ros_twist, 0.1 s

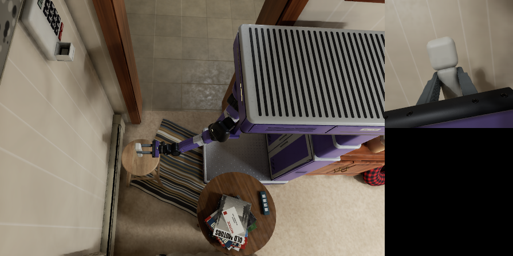R 903 100 660, 100 0 0, 0 -100 0, 35. Camera 697 647 2499, -9 -36 -93, -100 2 9

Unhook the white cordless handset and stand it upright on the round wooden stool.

twist: {linear: {x: -0.001, y: 0.003, z: -0.088}, angular: {x: 0.00, y: 0.00, z: 0.00}}
gripper: {position: 0.000}
